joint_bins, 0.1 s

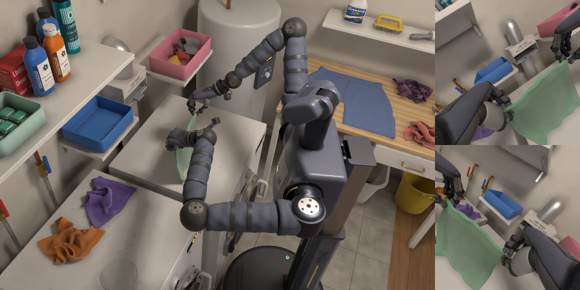R joints -4 139 -27 130 143 12 -9, 460 -372 1096, 25 13 -96, 97 2 26, 2, tips 15 40 122, 21 57 124, 4 58 124, -13 55 121, -28 57 109. L joints 88 8 -86 103 42 -69 77, 507 -166 1096, 16 -25 -95, -86 43 -26, 3, tips 16 -40 122, 21 -57 125, 4 -59 124, -13 -54 122, -28 -56 109. Torso joints 740. Base. Camera 344 933 2224, 1 -70 -71, -100 -7 6

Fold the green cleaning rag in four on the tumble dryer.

114 123 136 120 131 132 124 0 128 128 128 128 128 128 128 128 128 128 128 128 128 128 128 124 126 125 119 125 136 125 1 128 128 128 128 128 128 128 128 128 128 128 128 128 128 128 128 128 128 128
